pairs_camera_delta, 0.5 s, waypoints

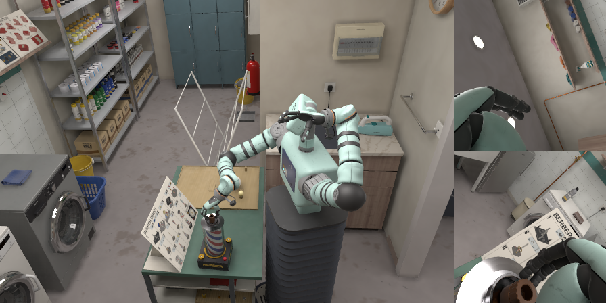R -72 303 1655, 6 82 57, -98 14 -10, 30, tips 12 18 104, 20 60 106, 5 60 105. L 215 -72 1185, -69 59 -41, 71 66 -24, 81, tips 13 10 103, 18 -89 104, 3 -90 105. Base. Camera 2340, -6 -82 -57

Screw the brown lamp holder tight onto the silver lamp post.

R: position x=+0 y=-1 z=+1 rotation rx=-3.6 ry=-45.8 rz=-32.0 grip=-1 thumb thumb_x=-1 thumb_y=+0 thumb_z=+0 index index_x=+0 index_y=+0 index_z=+0 middle middle_x=+1 middle_y=+0 middle_z=+0 | L: position x=+0 y=-1 z=+2 rotation rx=-0.2 ry=+0.0 rz=+0.0 thumb thumb_x=+0 thumb_y=+0 thumb_z=+0 index index_x=+0 index_y=+0 index_z=+0 | base forward=+0 left=+0 turn_left=+0.0
